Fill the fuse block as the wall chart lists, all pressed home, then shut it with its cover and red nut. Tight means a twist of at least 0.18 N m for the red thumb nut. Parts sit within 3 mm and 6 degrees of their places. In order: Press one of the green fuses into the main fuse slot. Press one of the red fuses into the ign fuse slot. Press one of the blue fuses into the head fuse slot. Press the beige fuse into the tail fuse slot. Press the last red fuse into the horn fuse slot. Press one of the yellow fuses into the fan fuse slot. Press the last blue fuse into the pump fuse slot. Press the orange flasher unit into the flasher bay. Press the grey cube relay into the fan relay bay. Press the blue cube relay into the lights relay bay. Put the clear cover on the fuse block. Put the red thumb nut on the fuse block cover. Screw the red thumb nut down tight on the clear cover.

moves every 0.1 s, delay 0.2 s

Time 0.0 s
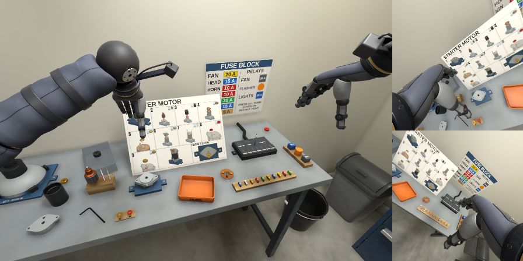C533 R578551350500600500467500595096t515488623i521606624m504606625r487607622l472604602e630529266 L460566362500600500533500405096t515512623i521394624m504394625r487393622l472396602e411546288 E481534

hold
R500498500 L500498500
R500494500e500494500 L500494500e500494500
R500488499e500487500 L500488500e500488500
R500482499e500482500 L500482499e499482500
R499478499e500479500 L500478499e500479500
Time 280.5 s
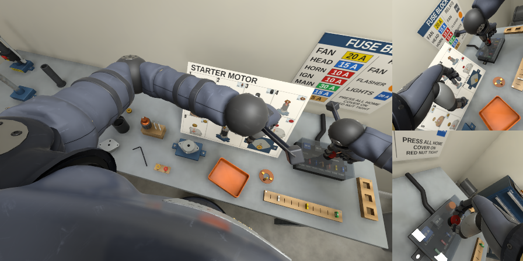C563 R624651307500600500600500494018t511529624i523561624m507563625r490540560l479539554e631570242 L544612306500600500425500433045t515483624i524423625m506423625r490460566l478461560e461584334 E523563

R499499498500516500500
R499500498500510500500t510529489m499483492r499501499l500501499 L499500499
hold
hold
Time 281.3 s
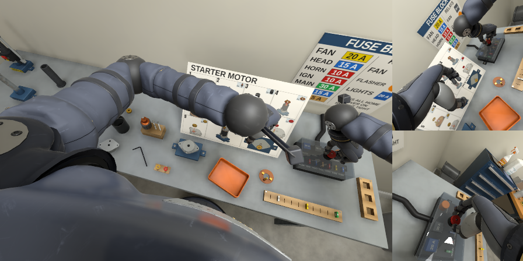C563 R624651307500600500590500457018t511529624i525560624m506564626r490542557l478541551e627573248 L544612306500600500425500433045t515483624i524423625m506423625r490460566l478461560e461584334 E523563

hold
hold
Rt512529488i497490496r500501500
Rt507518495i498494498m499489496
Rt501503500i500499500m500498500r500499500
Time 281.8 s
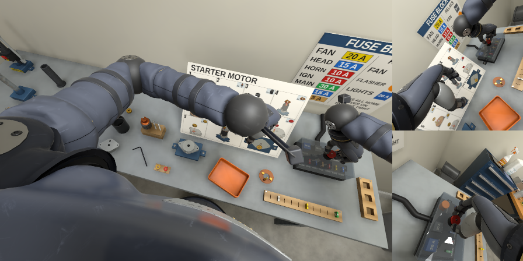C563 R624651307500600500590500457018t512529624i525560624m506564625r490542556l478541551e627573248 L544612306500600500425500433045t515483624i524423625m506423625r490460566l478461560e461584334 E523563

Rt499499500i501501500m500501500r500499500
R499500499t499498500i500502500m500502500
Rt500497499i500503499m500503499
Rt500495499i500506500m500506499r500500501l500499501
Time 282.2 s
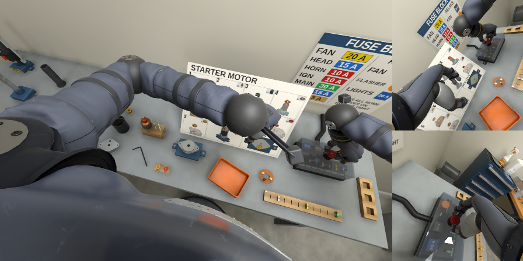C563 R624651307500600500590500457022t512527624i525562625m507565626r490542556l478541551e627573248 L544612306500600500425500433045t515483624i524423625m506423625r490460566l478461560e461584334 E523563

Rt501497500i499507501m500504500r500498503l501498503
Rt502499501r500499506l501499505
Rr500499504l500499504
Rt502500500
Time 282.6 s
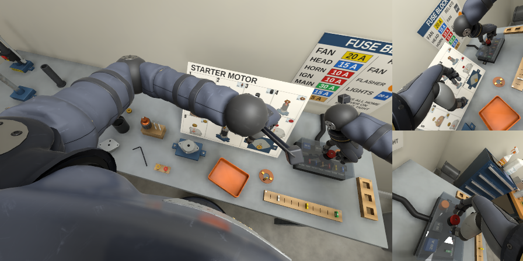C563 R624651307500600500590500457032t513523624i524569625m507570625r490540559l479540553e627573248 L544612306500600500425500433045t515483624i524423625m506423625r490460566l478461560e461584334 E523563

Rt501500500r500500502l500500502
Rr500500502
Rr500500502l501500502
R500500500500492500500r500500502
R500500500500473500500r500500502l500500502
R500500499500456500500l500500501
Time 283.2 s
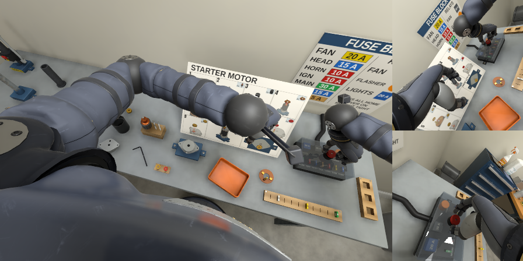C563 R624651307500600500590500457032t515523624i524570625m507570626r490540564l479539558e627573248 L544612306500600500425500433045t515483624i524423625m506423625r490460566l478461560e461584334 E523563

R500499498500450500500e515483468
R499499499501450500500
R499499500501452501500
R499500500500461501500e508486471
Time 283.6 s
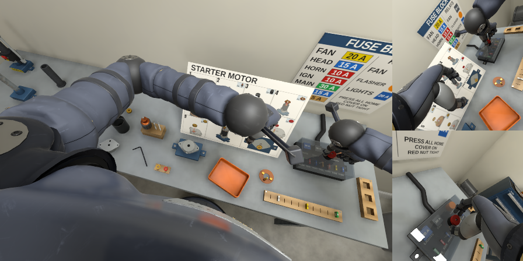C563 R624651307500600499599500512032t515523624i524570625m507570626r490540566l479539559e632568239 L544612306500600500425500433045t515483624i524423625m506423625r490460566l478461560e461584334 E523563

R500500500500479500500
hold
hold
hold
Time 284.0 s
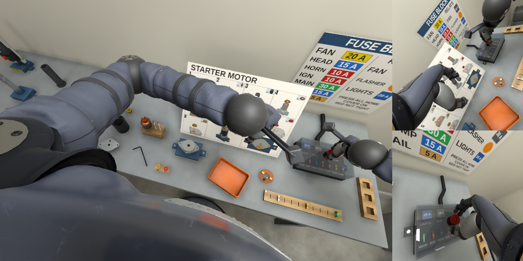C563 R624650307500600500579500562032t515523624i524570625m507570626r490540566l479539559e636563228 L544612306500600500425500433045t515483624i524423625m506423625r490460566l478461560e461584335 E523563

Rt500505500i500495500m500494500
hold
Rt500505500i500495500m500494500
Rt500499500i500495500m500494500
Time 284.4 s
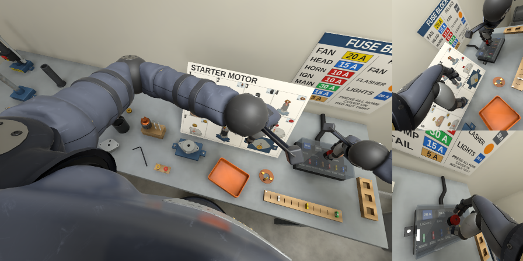C563 R624650307500600500578500562030t515524624i524569625m507569626r490540566l479539559e636563227 L544612306500600500425500433045t515483624i524423625m506423625r490460566l478461560e461584334 E523563

Rt500499500i500495500m500499499
Rt500505499i499498499m500497498
Rt502521494i498493497m499491496r500500498l500500498
Rt503531489i498488495m499486494r500500497l501500497
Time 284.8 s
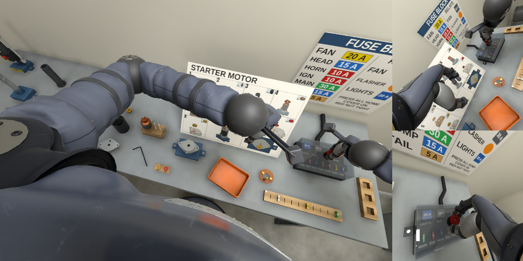C563 R624650307500600500578500562023t515525625i524563626m507563626r490540566l479539559e636563227 L544612306500600500425500433045t515483624i524423625m506423625r490460566l478461560e461584334 E523563

R499499500500505500500t503528490r500500497
R500499500500517500500r500500497l501501497
R500499500500528500500t504528490i498487496m499485494r500500497
R500499500500532500500t506532487i497486495m499483493r500500497l500500498e494508523
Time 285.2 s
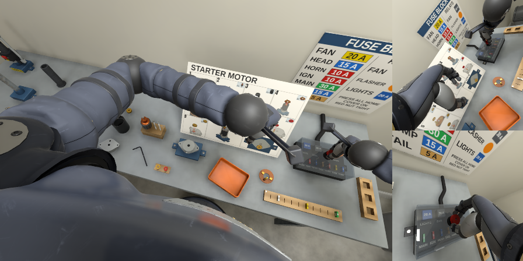C563 R624651307500600500580500560019t514529624i524563625m506563625r490540563l479539557e636563228 L544612306500600500425500433045t515483624i524423625m506423625r490460566l478461560e461584334 E523563

R500500499500530499500t508535484i497485494m499481490r500500497l500500498
R500500498499525499500t511537483m499479489l500500498
R500499497499518500500r500501498l500501498
R500499497500509500500t515536484m498477489
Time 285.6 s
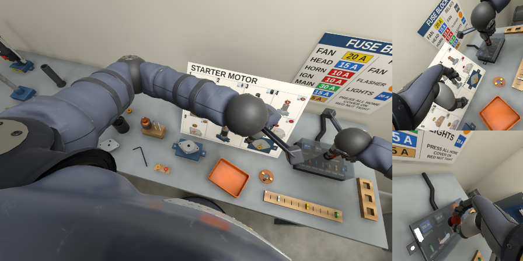C563 R624651307500600500598500521017t508530623i524560624m507564626r490540559l479540554e633567236 L544612306500600500425500433045t515483624i524423625m506423625r490460566l478461560e461584334 E523563

hold
Rt516536483r499501499l500501499
hold
Rt517536483r500501499
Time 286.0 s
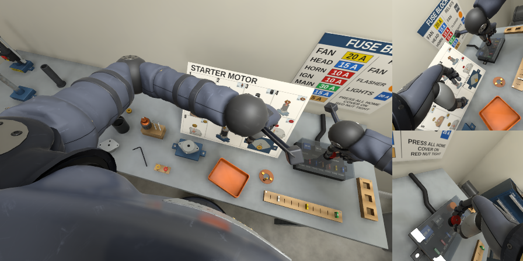C563 R624651307501600500600499505017t508530623i524559624m508565626r491541557l479541552e631569240 L544612306500600500425500433045t515483624i524423625m506423625r490460566l478461560e461584334 E523563

hold
R500499497499504501500t518536482i496486494m497476488r500502499
R501499497499513501500
R501499498500520500500
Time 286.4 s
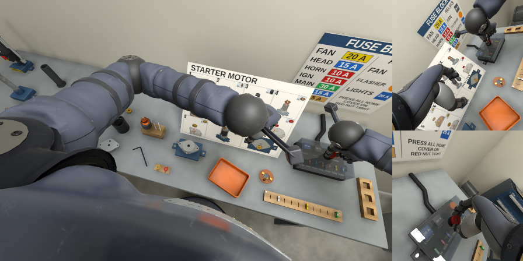C563 R624651307501600500600499505017t509530623i525560624m508565626r490542556l478542551e632569240 L544612306500600500425500433045t515483624i524423625m506423625r490460566l478461560e461584334 E523563

R501499498500521500500t513535483i496483494m502481491e495504512
R501499498500517500500
R501499498500509500500
Ri496482493m499479489
